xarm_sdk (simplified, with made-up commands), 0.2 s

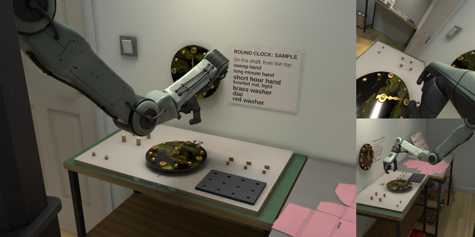R 661 -192 993, 0 1 -100, 60 80 1, 32, tips 21 21 133, 21 92 135, 8 52 89, -14 48 79. Base. Camera -572 -467 1517, 90 22 -38, 23 -97 -2
arm.set_servo_cartesian([661.2, -192.0, 992.7, 179.7, -0.4, 143.2])
arm.set_gripper_position(235)
arm.move_thumb(21.0, 21.0, 133.1)
arm.move_index(21.0, 91.8, 134.6)
arm.move_middle(7.9, 52.2, 89.4)
arm.move_ring(-13.6, 48.3, 79.4)
base.move(0.0, 0.0, 0.0)

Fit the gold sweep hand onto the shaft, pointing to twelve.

arm.set_servo_cartesian([672.6, -195.4, 1002.6, 179.8, 0.1, 144.2])
arm.set_gripper_position(277)
arm.move_thumb(18.4, 17.1, 138.1)
arm.move_index(20.0, 95.8, 139.6)
arm.move_middle(7.9, 52.2, 89.6)
arm.move_ring(-13.6, 48.3, 79.5)
